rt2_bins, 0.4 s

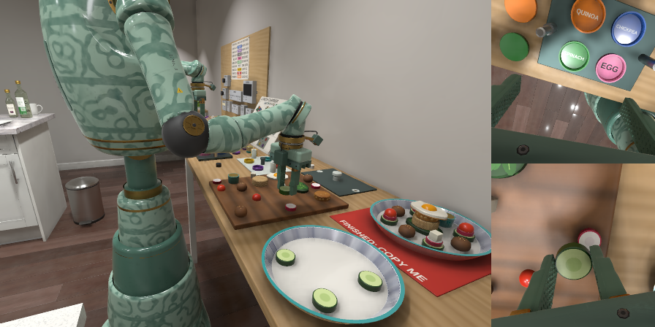R 358 -345 74, 0 2 -100, 18 -98 -1, 37. L 307 353 192, 0 0 -100, 0 -100 0, 110. Base. Camera -33 -863 357, 42 85 -32, 90 -44 2

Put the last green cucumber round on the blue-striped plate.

0 123 35 126 128 128 171 175 128 128 128 128 128 128 0 128 128 128
